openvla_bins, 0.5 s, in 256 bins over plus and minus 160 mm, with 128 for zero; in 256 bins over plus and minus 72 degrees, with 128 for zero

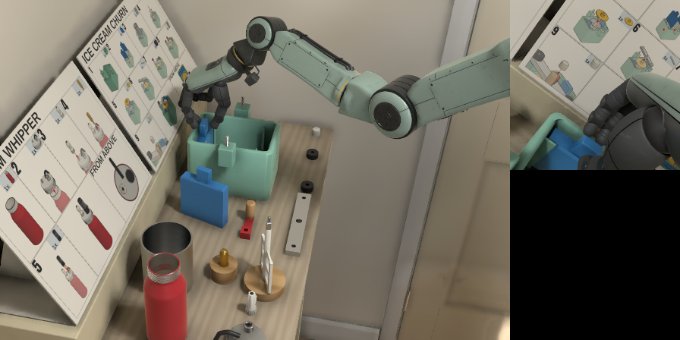R -115 -113 1644, -7 79 61, -98 -16 9, 24, tips 19 34 148, 31 77 150, 8 77 150, -14 49 79. Camera 1068, 4 -80 -60

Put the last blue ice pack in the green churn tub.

129 122 100 128 110 114 61 128 127 128 128 130 128 128 130 128 128 128 128
